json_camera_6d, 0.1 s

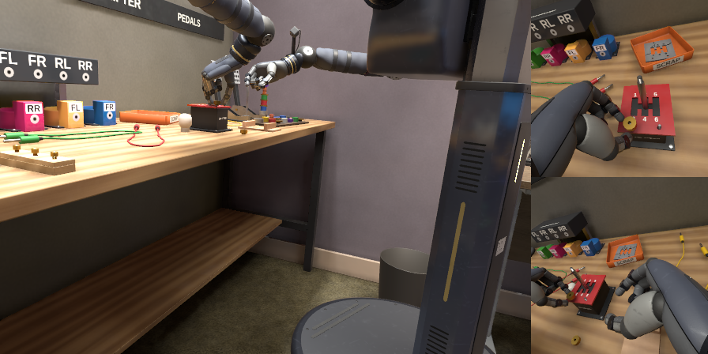R -34 -291 1196, -37 71 -61, -91 -15 37, 17, tips 15 24 125, 15 69 126, 6 43 74, -10 41 66, -21 39 59. L -133 -211 1057, -8 84 54, 100 6 6, 10, tips 15 -29 124, 15 -64 125, 7 -45 63, -10 -42 56, -22 -42 51. Base. Camera 882, 7 -97 -22
{"right": {"position": [-0.034, -0.291, 1.196], "rotation": [-0.171, -0.691, -0.702, -0.914, -0.155, 0.375], "gripper": 0.017, "thumb": [0.015, 0.024, 0.125], "index": [0.015, 0.069, 0.126], "middle": [0.006, 0.043, 0.074], "ring": [-0.010, 0.041, 0.066], "little": [-0.021, 0.039, 0.059]}, "left": {"position": [-0.133, -0.211, 1.057], "rotation": [-0.023, -0.543, 0.840, 0.996, 0.055, 0.063], "gripper": 0.010, "thumb": [0.015, -0.029, 0.124], "index": [0.015, -0.064, 0.125], "middle": [0.007, -0.045, 0.063], "ring": [-0.010, -0.042, 0.056], "little": [-0.022, -0.042, 0.051]}, "base": [0.000, 0.000, 0.000]}

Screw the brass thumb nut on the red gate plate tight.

{"right": {"position": [-0.034, -0.292, 1.196], "rotation": [-0.171, -0.691, -0.703, -0.914, -0.155, 0.374], "gripper": 0.018, "thumb": [0.015, 0.024, 0.125], "index": [0.015, 0.069, 0.126], "middle": [0.006, 0.044, 0.074], "ring": [-0.010, 0.041, 0.065], "little": [-0.021, 0.039, 0.059]}, "left": {"position": [-0.119, -0.209, 1.054], "rotation": [-0.024, -0.542, 0.840, 0.996, 0.055, 0.064], "gripper": 0.011, "thumb": [0.015, -0.029, 0.124], "index": [0.015, -0.065, 0.125], "middle": [0.007, -0.045, 0.065], "ring": [-0.010, -0.041, 0.058], "little": [-0.021, -0.040, 0.055]}, "base": [0.000, 0.000, 0.000]}
